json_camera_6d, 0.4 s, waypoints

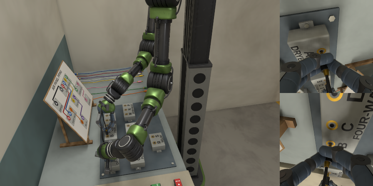R -174 188 1102, -1 100 2, 96 1 28, 0, tips 0 -10 144, 12 -2 143, -12 14 147. L -147 287 949, -19 46 87, -98 -18 -12, 0, tips 0 10 145, 12 2 143, -12 -14 147. Base. Camera 822, -6 -84 -54
{"right": {"position": [-0.174, 0.188, 1.102], "rotation": [-0.278, -0.027, 0.960, 0.961, 0.007, 0.278], "gripper": 0.000, "thumb": [0.000, -0.010, 0.144], "index": [0.012, -0.002, 0.143], "middle": [-0.012, 0.014, 0.147]}, "left": {"position": [-0.147, 0.287, 0.949], "rotation": [-0.096, 0.870, -0.484, -0.976, -0.177, -0.124], "gripper": 0.000, "thumb": [0.000, 0.010, 0.145], "index": [0.012, 0.002, 0.143], "middle": [-0.012, -0.014, 0.147]}, "base": [0.000, 0.000, 0.000]}

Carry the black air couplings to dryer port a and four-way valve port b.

{"right": {"position": [-0.173, 0.196, 1.108], "rotation": [-0.278, -0.027, 0.960, 0.961, 0.007, 0.278], "gripper": 0.000, "thumb": [0.000, -0.003, 0.141], "index": [0.012, -0.004, 0.143], "middle": [-0.012, 0.000, 0.141]}, "left": {"position": [-0.146, 0.296, 0.953], "rotation": [-0.095, 0.869, -0.485, -0.977, -0.176, -0.124], "gripper": 0.000, "thumb": [0.000, 0.002, 0.142], "index": [0.012, 0.002, 0.143], "middle": [-0.012, 0.004, 0.140]}, "base": [0.000, 0.000, 0.000]}
